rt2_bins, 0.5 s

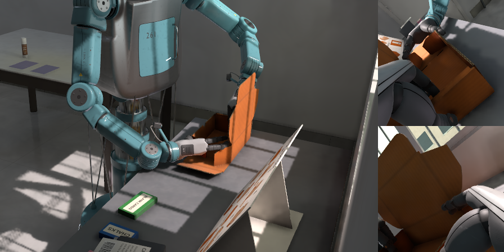R 446 -111 63, -11 98 -14, 97 14 18, 96, tips 15 -18 120, 21 108 123, 4 111 122. L 425 81 38, 2 -7 -100, -21 98 -7, 8, tips 16 -29 124, 16 -60 125, 7 -46 60. Base. Camera 1202 -1305 763, -52 74 -42, 80 59 5

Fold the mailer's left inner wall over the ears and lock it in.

0 128 128 128 128 128 128 0 128 128 128 128 128 128 128 128 128 128 129 140 128 128 128 234 128 128 128 128 128 128 127 128 128 128 128 128
